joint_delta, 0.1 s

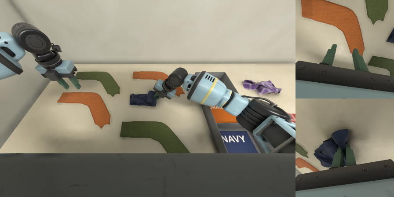R joints 81 25 -72 83 69 -66 74, 558 -51 823, 15 40 -90, -34 -84 -43, 9. L joints 112 59 -87 101 90 -92 42, 499 343 984, 1 0 -100, 1 -100 0, 43. Torso joints 444. Base. Head 0 54. Camera 165 0 1347, 59 0 -81, 0 -100 0

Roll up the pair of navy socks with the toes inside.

R512488493490498479502495 L500500500499500500499500 B500500500
